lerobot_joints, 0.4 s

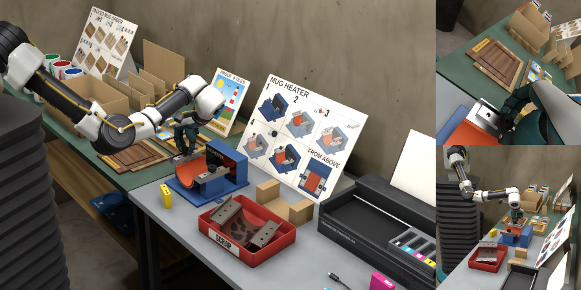R joints 22 38 78 71 -95 -75, 451 -390 110, -1 -1 -100, 29 96 -1, 19, tips 16 31 124, 24 65 125, 6 65 124, -10 40 59, -21 40 53. Torso joints 440. Base. Camera -769 -1297 952, 74 48 -48, 54 -84 0
{"j1.pos": 22.1, "j2.pos": 37.6, "j3.pos": 78.5, "j4.pos": 71.3, "j5.pos": -94.6, "j6.pos": -74.5, "grip.pos": 20, "thumb_x.pos": 16.3, "thumb_y.pos": 30.8, "thumb_z.pos": 123.7, "index_x.pos": 23.7, "index_y.pos": 65.0, "index_z.pos": 124.6, "middle_x.pos": 6.1, "middle_y.pos": 65.0, "middle_z.pos": 124.2, "ring_x.pos": -9.6, "ring_y.pos": 40.3, "ring_z.pos": 58.5, "little_x.pos": -21.2, "little_y.pos": 40.0, "little_z.pos": 53.0, "t1.pos": 439.6, "forward.pos": 0.0, "left.pos": 0.0, "turn_left.pos": 0.0}

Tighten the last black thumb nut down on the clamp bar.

{"j1.pos": 2.8, "j2.pos": 41.9, "j3.pos": 100.6, "j4.pos": 55.4, "j5.pos": -65.9, "j6.pos": -22.0, "grip.pos": 5, "thumb_x.pos": 17.4, "thumb_y.pos": 49.6, "thumb_z.pos": 117.4, "index_x.pos": 22.4, "index_y.pos": 57.6, "index_z.pos": 122.6, "middle_x.pos": 5.9, "middle_y.pos": 57.6, "middle_z.pos": 121.4, "ring_x.pos": -9.6, "ring_y.pos": 41.3, "ring_z.pos": 56.5, "little_x.pos": -21.3, "little_y.pos": 41.0, "little_z.pos": 51.0, "t1.pos": 439.6, "forward.pos": 0.0, "left.pos": 0.1, "turn_left.pos": 0.0}
